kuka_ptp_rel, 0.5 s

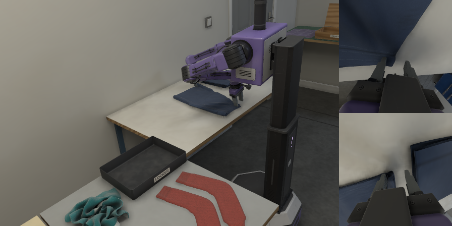R joints 72 11 78 27 -75 -90 57, 638 -273 30, -4 -30 -95, -13 -94 31, 50. L joints 67 5 65 110 -106 -72 128, 218 -112 29, -4 -25 -97, -13 -96 26, 50. Torso joints 840. Base. Camera -568 1488 900, 58 -67 -46, -78 -61 -10

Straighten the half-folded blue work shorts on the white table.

R: PTP_REL {A1 0.74, A2 7.46, A3 6.53, A4 10.76, A5 -1.64, A6 -1.78, A7 2.24}
L: PTP_REL {A1 2.10, A2 -0.89, A3 1.02, A4 1.35, A5 3.35, A6 -2.77, A7 1.75}
L: GRIP(49.8)
